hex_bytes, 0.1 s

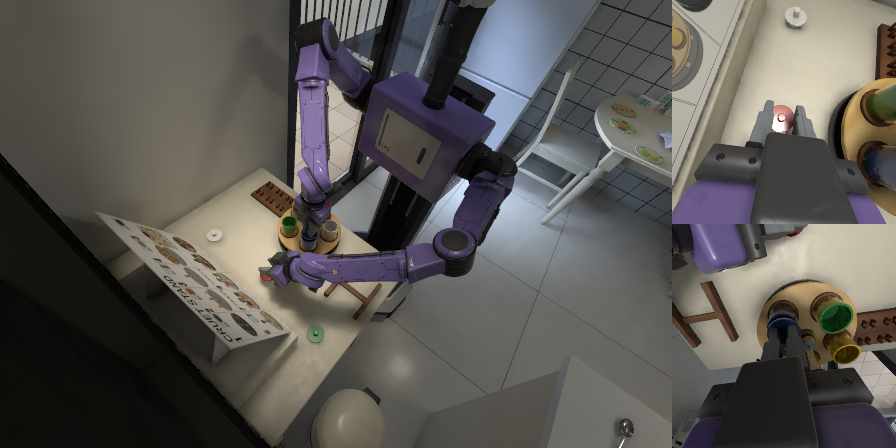R 24 751 551, 0 100 0, -80 0 60, 12. L -89 826 459, -59 70 39, 56 0 83, 30. Base. Camera 885, 11 79 61, 99 -14 0

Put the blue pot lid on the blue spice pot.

80380080F800800800FF77C780A836800800800AEF800800800
